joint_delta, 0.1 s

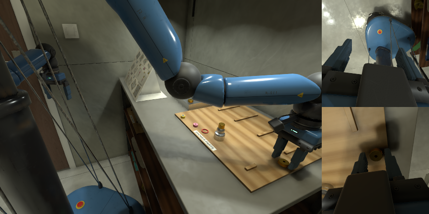R joints 82 26 71 0 -98 -33, 153 -724 32, 0 0 -100, -75 -66 0, 38. L joints 15 -30 135 0 -105 -1, 243 260 46, 0 0 -100, 25 -97 0, 94. Torso joints 743. Base. Camera -293 -485 377, 84 29 -46, 33 -94 1

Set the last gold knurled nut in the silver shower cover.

R500499487500516500500 L501500500500500499500 B500500500
